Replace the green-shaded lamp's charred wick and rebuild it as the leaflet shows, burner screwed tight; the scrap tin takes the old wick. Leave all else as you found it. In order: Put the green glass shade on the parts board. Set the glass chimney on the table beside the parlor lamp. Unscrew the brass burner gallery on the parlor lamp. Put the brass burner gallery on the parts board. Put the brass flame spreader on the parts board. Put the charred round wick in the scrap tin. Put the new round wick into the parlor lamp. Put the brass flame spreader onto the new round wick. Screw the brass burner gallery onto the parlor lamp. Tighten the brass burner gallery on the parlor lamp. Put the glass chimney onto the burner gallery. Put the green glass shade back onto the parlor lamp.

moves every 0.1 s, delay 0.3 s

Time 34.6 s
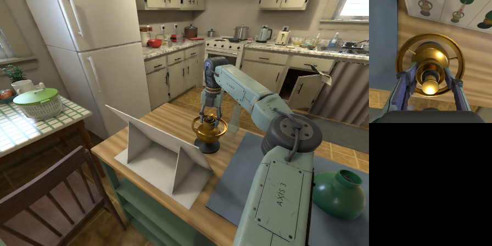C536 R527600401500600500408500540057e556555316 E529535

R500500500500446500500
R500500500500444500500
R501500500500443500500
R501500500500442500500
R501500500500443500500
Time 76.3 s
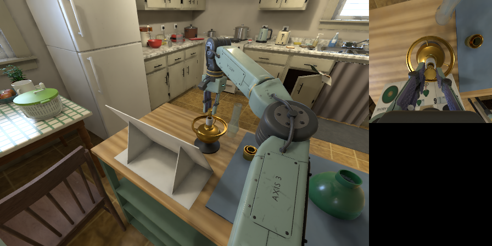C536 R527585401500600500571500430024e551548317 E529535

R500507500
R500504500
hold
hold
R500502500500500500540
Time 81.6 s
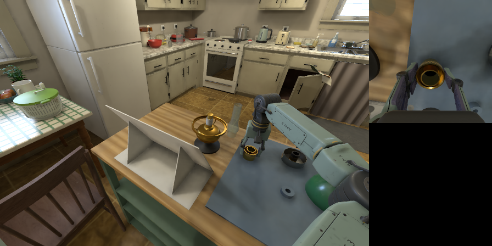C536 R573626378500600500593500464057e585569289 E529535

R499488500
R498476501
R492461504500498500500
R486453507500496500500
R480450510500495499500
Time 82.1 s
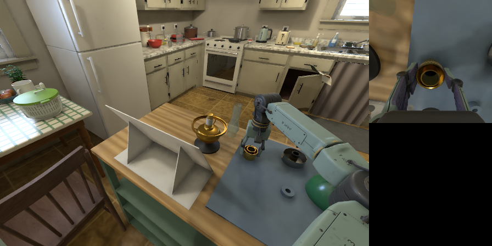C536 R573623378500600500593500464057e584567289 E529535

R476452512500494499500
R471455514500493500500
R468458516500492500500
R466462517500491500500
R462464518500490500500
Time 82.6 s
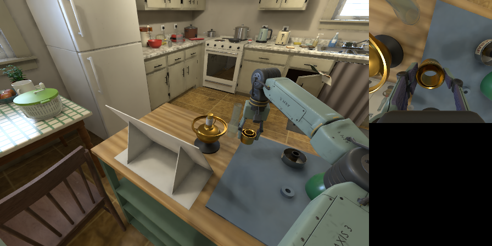C536 R564599383500600500596500472057e577554296 E529535

R460468519500490500500
R457472521500489500500
R457483522500489500500
R458493521501489500500
R466499517501491500500
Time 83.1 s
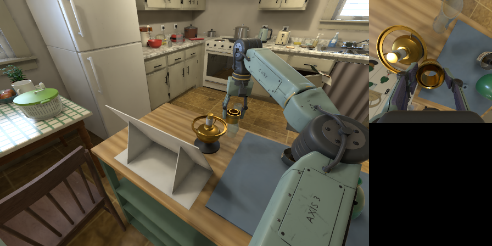C536 R545580392500600500599500489057e560546310 E529535

R477500511501494500500
R490499505
hold
R500500500
R500500500
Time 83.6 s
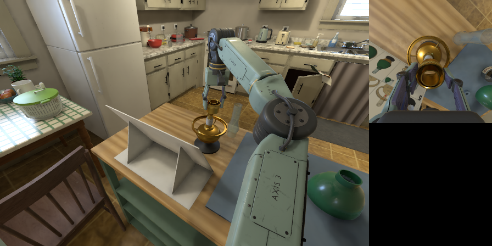C536 R527577401500600500600500504057e548545318 E529535

R500501500
R500510500
R500520500
R500526500
R500527500
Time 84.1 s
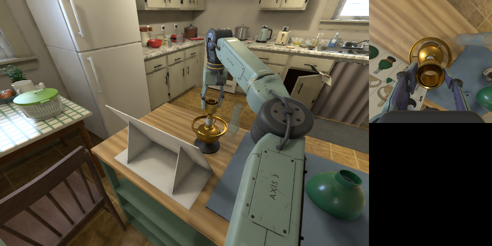C536 R527578401500600500600500504057e549546318 E529535

R500525500
R500522500
R499516500
R500511500
R500505500
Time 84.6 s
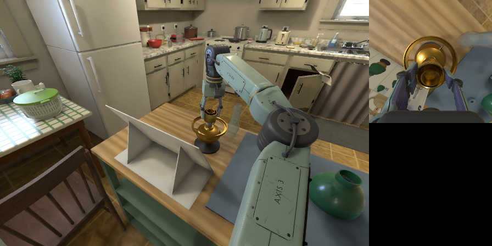C536 R527591401500600500600500504057e553552317 E529535

hold
R500500500
hold
R500501500
R500506499
R501512499
R501513500
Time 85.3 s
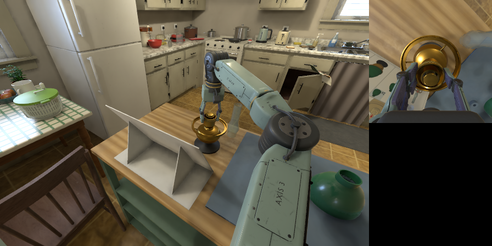C536 R527595401500600500600500504057e554554317 E529535

R500510500500502500500
R499505500500511500500
R500502500500523500500
R500502500499538500500
R500502500499550500500
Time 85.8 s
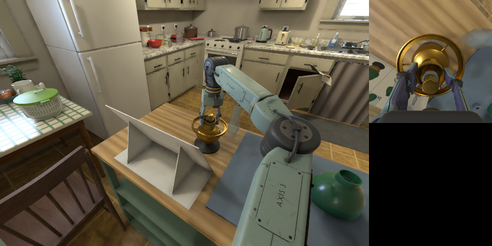C536 R527600401500600500600500497057e556556317 E529535

R500502500500557500500
R500502500500558500500
R500502500500559500500
R500502500500558500500
R499502501500559500500
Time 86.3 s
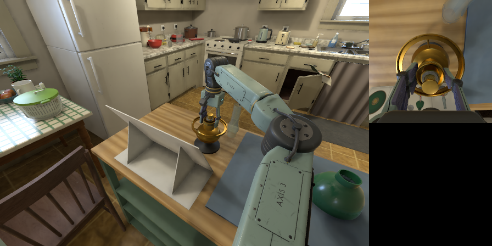C536 R527600401500600500563500422057e556555316 E529535

R499502501500559500500
R499502501500558500500
R500502501500558500500
R500502501500557500500
R500502501500557500500e497492499
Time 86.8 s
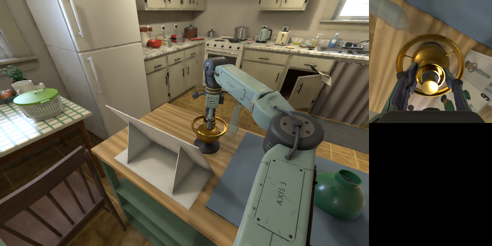C535 R527600400500600500464500407057e556552316 E529535

R500502502500558500500
R500502502500558500500
R500502502500558500500
R500502502500559500500
R500502502500557500500
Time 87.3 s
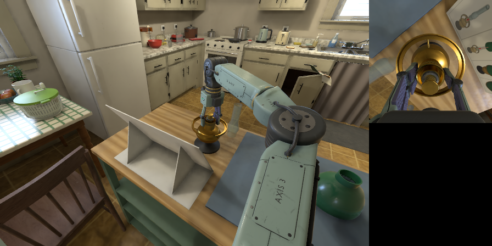C535 R527600400500600500402500483057e555548315 E529535

R501502502500557500500
R501502501500558500500
R501502501500559500500
R501502501500558500500e500499500
R501502501500559500500
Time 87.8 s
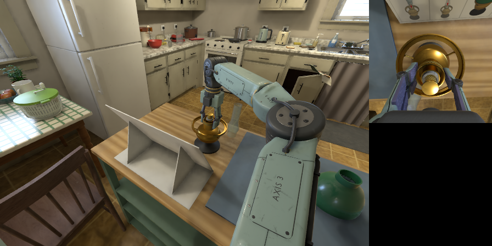C536 R527600400500600500436500576057e553545314 E529535

R501502501500558500500
R501502501500558500500
R501502501500558500500
R501502500500555500500
R501502500500536500500
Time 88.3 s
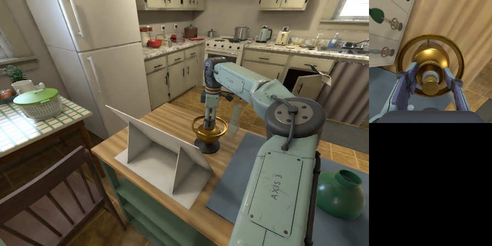C536 R527600401500600500533500594057e552543314 E529535

hold
hold
hold
R501502500500500499512
hold
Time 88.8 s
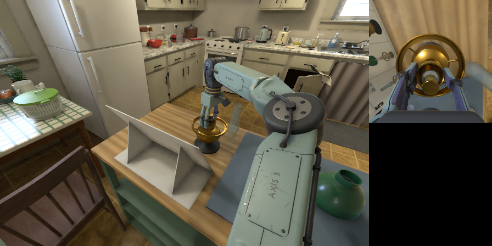C536 R527600401500600500576500565057e551541313 E529535

R500501500500500500500
hold
R500499500500488500500
R500500500500466500500
R500500500500450500500
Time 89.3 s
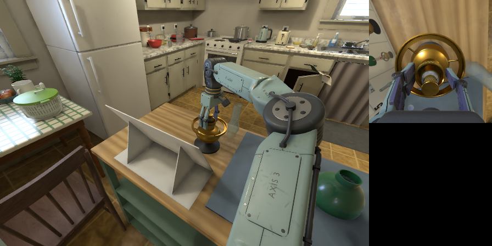C536 R527600401500600500575500566069e551541313 E529535

R500500500500443500500
R500500500500444500500
R500500500500444500500
R500500500500443500500
R500500500500443500500
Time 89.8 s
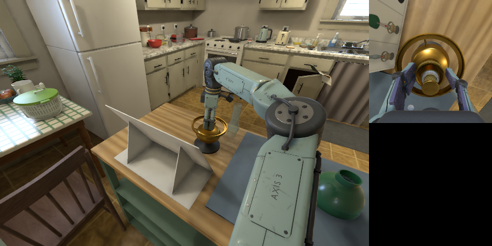C536 R527600401500600500494500600069e553544314 E529535

R500500500500443500500
R500500500500444500500
R500500500500444500500
R500500500500442500500
R500500500500442500500
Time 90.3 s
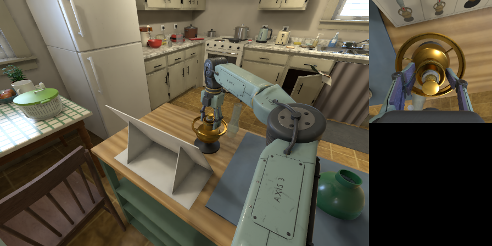C536 R527600400500600500412500547069e554548315 E529535

R500500500500443500500
R499500500500445500500
R500500500500445500500
R500500500500443500500
R500500500500444500500
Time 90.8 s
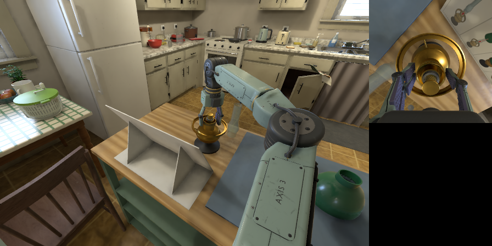C536 R527600401500600500414500448069e555551315 E529535

R500500500500456500500
R500500500500478500500
hold
R500500500
R500500500500500500500
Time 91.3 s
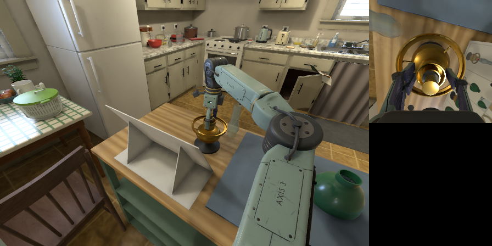C536 R527600400500600500468500405069e556553316 E529535

hold
hold
R500500500500500500477
hold
hold
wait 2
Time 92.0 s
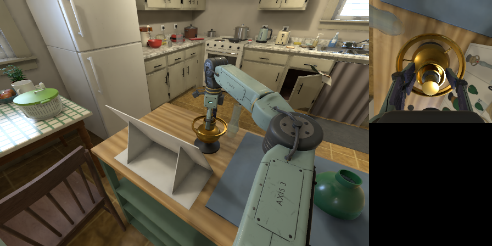C536 R527600400500600500469500405066e556553316 E529535

hold
hold
hold
R500500500500513500500
R500500501500534500500
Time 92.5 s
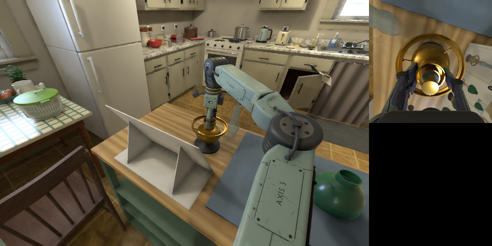C536 R527600400500600500469500405057e556553316 E529535

R500501501500550500500
R500501501500556500500
R500501501500556500500
R500501501500558500500
R500501501500556500500
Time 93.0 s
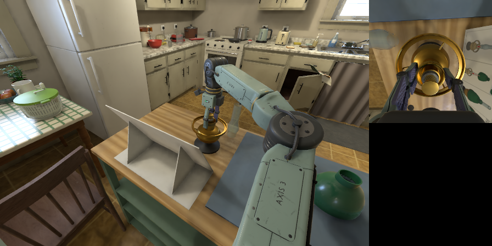C536 R527600400500600500426500432057e556552316 E529535

R500501501500557500500
R500501501500558500500
R500501501500556500500
R500501501500556500500
R500501501500557500500
